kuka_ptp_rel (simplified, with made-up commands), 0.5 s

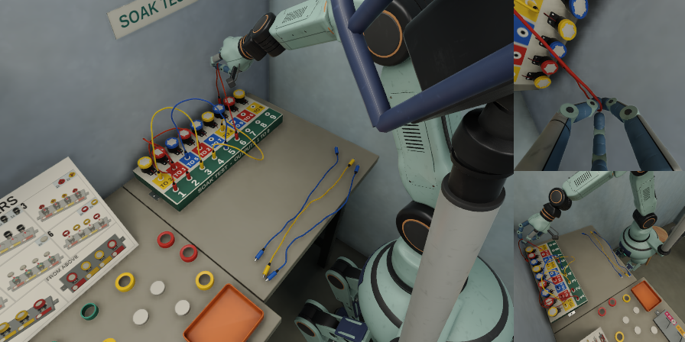R joints 13 14 96 60 13 -70, 658 -106 239, 79 -1 -61, 61 9 79, 8, tips 0 -3 147, 3 6 149, -23 13 147. Torso joints 169. Base. Camera -1 489 781, 43 -49 -76, -77 -64 -3

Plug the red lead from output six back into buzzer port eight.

PTP_REL {A1 0.15, A2 0.39, A3 -2.42, A4 -6.53, A5 1.25, A6 6.68}
GRIP(19.0)
